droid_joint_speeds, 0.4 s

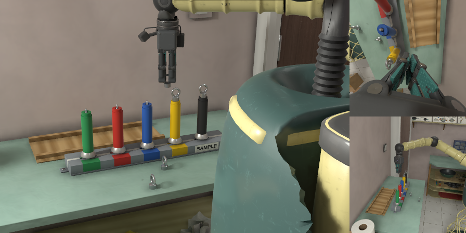R joints 113 27 73 84 110 87 -11, 830 -57 229, 0 -1 -100, 90 -43 1, 5. Torso joints 553. Base. Camera -543 506 709, 85 -37 -38, -39 -92 2

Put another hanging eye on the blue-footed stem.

[-0.02, -0.15, 0.22, 0.16, -0.01, 0.09, -1.33, 1.00, 0.000, 0.000, 0.000, 0.000]
